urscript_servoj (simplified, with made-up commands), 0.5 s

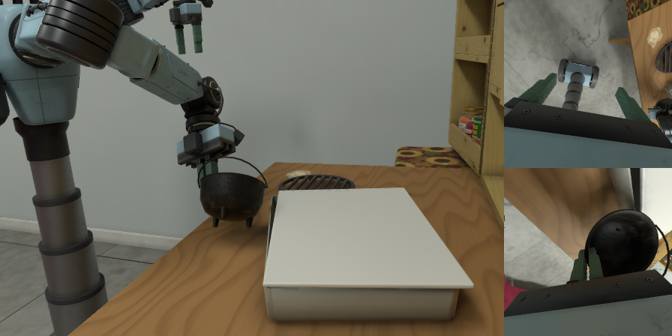R joints 67 93 -97 125 57 -96 -166, 215 -536 996, -24 -52 -82, 47 -80 37, 6. L joints 108 4 -83 78 -74 102 -103, 420 -44 1269, 0 0 -100, 0 -100 0, 110. Torso joints 408. Camera -91 -1210 1248, 49 83 -27, 85 -53 -7
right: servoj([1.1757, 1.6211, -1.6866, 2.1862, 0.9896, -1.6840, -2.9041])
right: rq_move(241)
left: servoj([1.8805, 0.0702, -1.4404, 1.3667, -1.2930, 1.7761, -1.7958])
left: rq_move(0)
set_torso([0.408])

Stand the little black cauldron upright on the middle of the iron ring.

right: servoj([1.2990, 1.5935, -1.4999, 2.1736, 1.1963, -1.8250, -2.8140])
right: rq_move(254)
